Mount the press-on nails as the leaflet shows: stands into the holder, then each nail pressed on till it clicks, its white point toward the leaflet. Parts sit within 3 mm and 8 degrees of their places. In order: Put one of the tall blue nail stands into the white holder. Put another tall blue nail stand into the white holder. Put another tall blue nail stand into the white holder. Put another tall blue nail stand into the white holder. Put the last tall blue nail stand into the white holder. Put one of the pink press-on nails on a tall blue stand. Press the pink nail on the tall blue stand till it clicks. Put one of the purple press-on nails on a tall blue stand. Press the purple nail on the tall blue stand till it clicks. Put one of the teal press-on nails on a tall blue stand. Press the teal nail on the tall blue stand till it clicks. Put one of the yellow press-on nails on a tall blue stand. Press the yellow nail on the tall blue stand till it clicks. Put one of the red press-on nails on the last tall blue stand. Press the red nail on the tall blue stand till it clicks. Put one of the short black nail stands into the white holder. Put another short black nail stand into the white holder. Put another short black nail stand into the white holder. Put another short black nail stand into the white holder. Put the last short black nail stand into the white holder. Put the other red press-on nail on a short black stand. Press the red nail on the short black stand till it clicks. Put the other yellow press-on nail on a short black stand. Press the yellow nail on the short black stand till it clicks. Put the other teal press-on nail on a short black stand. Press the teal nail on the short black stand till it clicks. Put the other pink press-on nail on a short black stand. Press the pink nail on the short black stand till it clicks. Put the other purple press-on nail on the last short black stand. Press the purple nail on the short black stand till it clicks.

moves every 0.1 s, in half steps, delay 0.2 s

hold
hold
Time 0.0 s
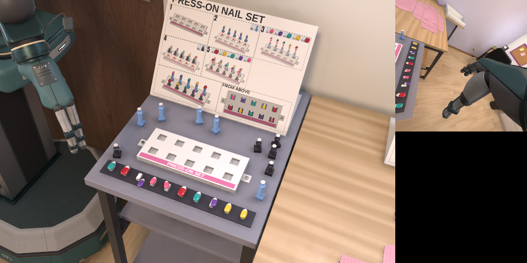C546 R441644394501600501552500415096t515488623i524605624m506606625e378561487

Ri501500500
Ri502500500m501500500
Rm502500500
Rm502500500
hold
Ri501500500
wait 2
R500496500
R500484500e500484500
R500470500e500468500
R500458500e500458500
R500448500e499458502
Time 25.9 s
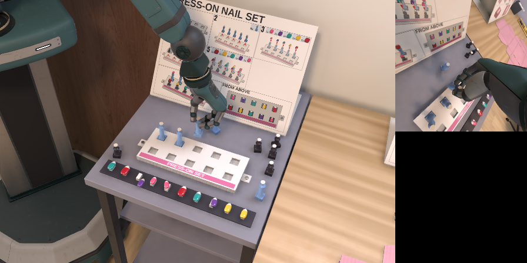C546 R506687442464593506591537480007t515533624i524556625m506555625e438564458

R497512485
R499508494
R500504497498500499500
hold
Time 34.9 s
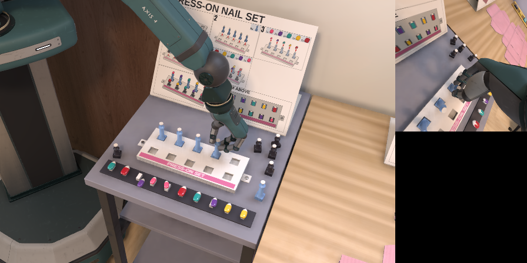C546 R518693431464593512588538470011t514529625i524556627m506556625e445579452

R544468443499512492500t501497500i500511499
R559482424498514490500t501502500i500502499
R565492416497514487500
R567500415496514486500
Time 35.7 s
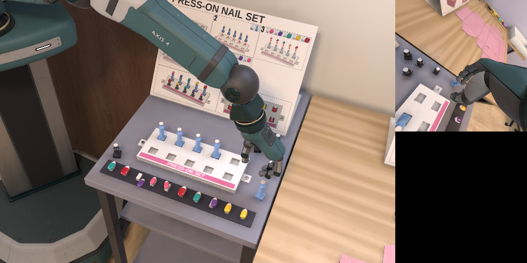C546 R539685405478597514586526455033t515523624i524571625m507570625e448595443

R506508489500502497500
hold
hold
R500500500
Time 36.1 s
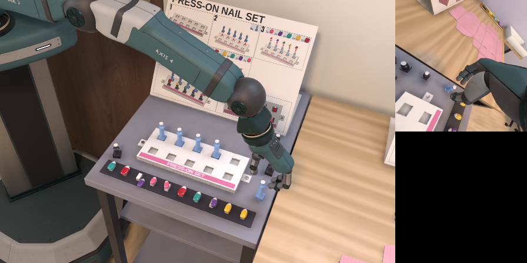C546 R543688401481597514585523453033t515523624i524571625m507570625e449607441

hold
R500502500t500506500i500496500m500496500
R500516500
R502532501i500495500m500496500
R502534501t500505500i500495500m500496500
R500524500t500504500i500495500m500496500
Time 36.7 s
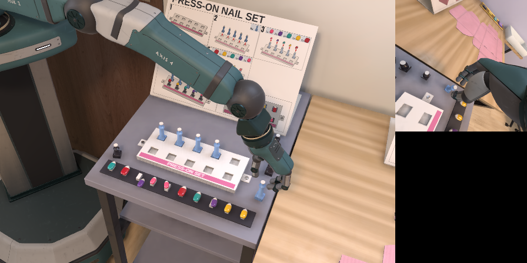C546 R543690401481597514585523453024t515528624i524567625m506567625e449608441

R497516500t500504500i500495500m500496500
R500508500t500504500i500495500m500496500
R500504500t500504500i500495500m500496500
Rt500505500i500495500m500496500
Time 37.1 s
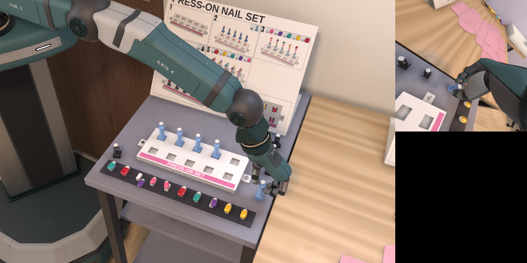C546 R543695401481597514585523453015t515532624i524561625m506562625e450612441

Rt499500500i500495500m500496500
Ri500500499m500496501
Rt500504499i500498499m500500499
R499498502t501506498m500501499
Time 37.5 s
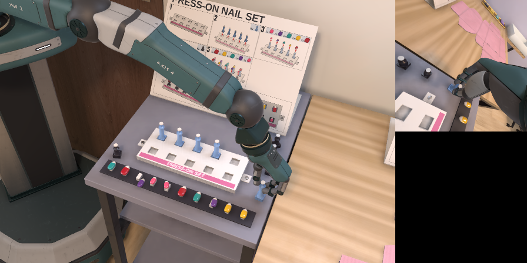C546 R543696401481597514585523453009t515533625i524557626m507558625e450613441

R495484509500498500500t501506499
R488468521500496503500
R475464547502492507500m500498500
R462472572504490511500
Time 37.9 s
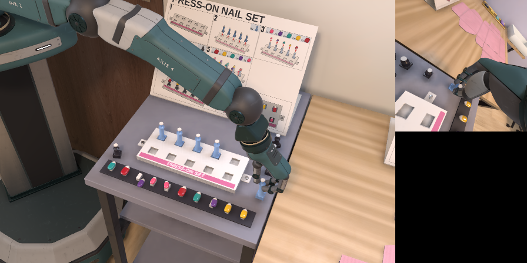C546 R542694402481597513586523454008t515535624i524558626m507559625e450610441

R456482583504488514500
R456490583504488514500
R466500568504490511500
R476510545502492510500
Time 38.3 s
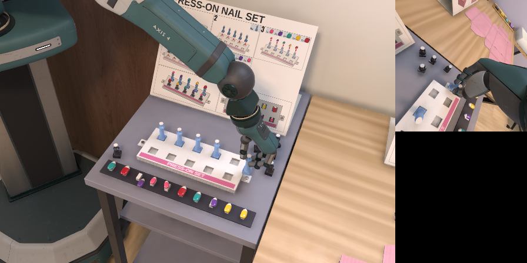C546 R534688417473595514587531461008t515535625i524558626m507559625e448592446

R488512524
R497508507
hold
R499500502
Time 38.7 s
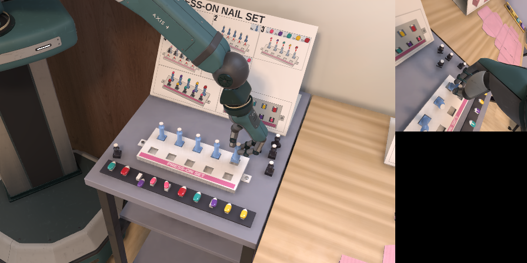C546 R529690426467594514587535466008t515535625i524558626m507559625e448586450

hold
hold
R497506500499506494500
R496512502500510490500
R496514502499508492500
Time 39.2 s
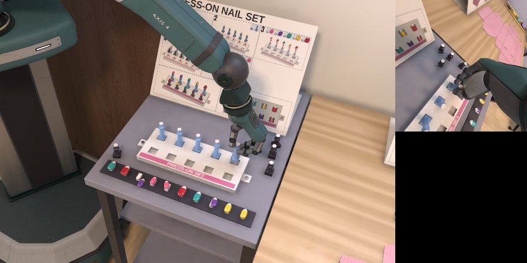C546 R529690426467593514587536466008t515535625i524558626m507559625e448586451

R498516499
R501512498
R500508500
hold
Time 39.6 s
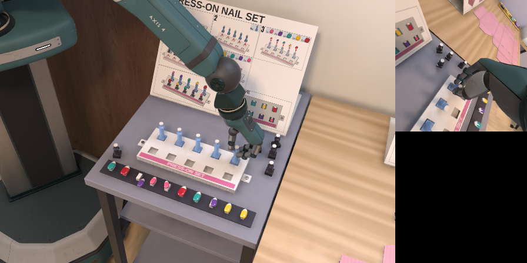C546 R529694426473595515587531461008t515535625i524558626m507559625e447585451

hold
hold
Rt501502500i499499500m500499500
R500498500t500501500i500500501m500500501
Rt500498500i500502500m500502500
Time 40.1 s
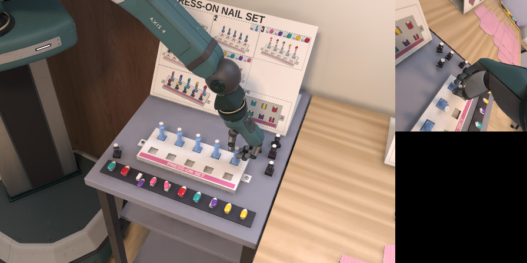C546 R529694426473595515587531461008t515535625i524558626m507559625e448586450

R500494500t500496500i500504500m500505500
R500478500t500490499i501511499m500510499
R496464499t500492499i500509499m500507499
R481454492498502496500i500505500m500504500
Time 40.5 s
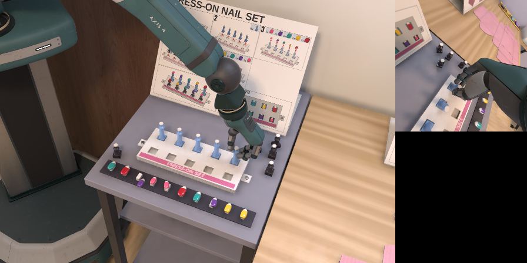C546 R529693426473595515587531461014t515532625i524561626m507562626e448585450

R461454484496504492500i499501500
R439472474495504491500
R421496467493506487500
R414514463491508485500
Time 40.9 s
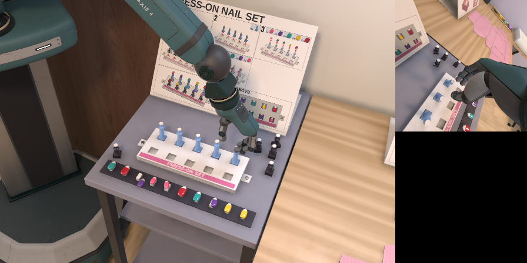C546 R523684424477596514587526459027t515526624i524568625m507568626e443576451

R412522462490508487500
R415528462490508487500
R417536463490508487500
R421540464489508488500
